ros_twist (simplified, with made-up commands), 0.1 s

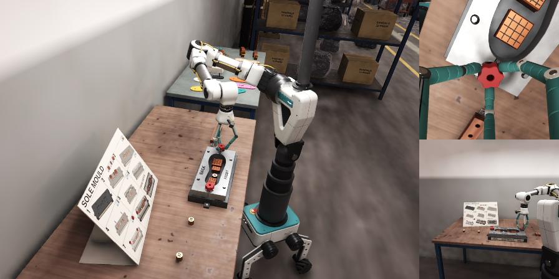R 343 -67 89, 0 0 -100, 84 -54 0, 30, tips 0 -19 198, 18 11 199, -20 12 199. Base. Camera 876 993 900, -34 -77 -55, -93 36 7

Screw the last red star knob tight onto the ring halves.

twist: {linear: {x: -0.001, y: -0.005, z: -0.010}, angular: {x: 0.00, y: 0.01, z: -1.00}}
gripper: {position: 0.015}
thumb: {thumb_x: 0.000, thumb_y: 0.000, thumb_z: 0.000}
index: {index_x: 0.000, index_y: 0.000, index_z: 0.000}
middle: {middle_x: 0.000, middle_y: 0.000, middle_z: 0.000}
cmd_vel: {linear: {x: 0.000, y: 0.000}, angular: {z: 0.00}}
